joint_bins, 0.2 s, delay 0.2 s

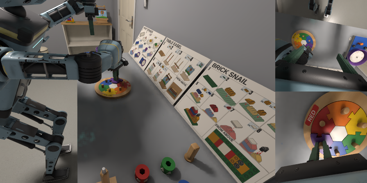R joints 115 10 -89 78 84 -89 -71, 548 -4 39, 1 0 -100, -65 -76 -1, 13. L joints 144 25 -77 100 116 -108 81, 431 86 314, 0 0 -100, 0 100 0, 110. Torso joints 355. Base. Camera 435 -776 488, 27 77 -58, 96 -29 7

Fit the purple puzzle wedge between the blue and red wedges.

126 128 127 128 127 129 128 0 128 128 128 128 128 128 128 255 128 128 128 128
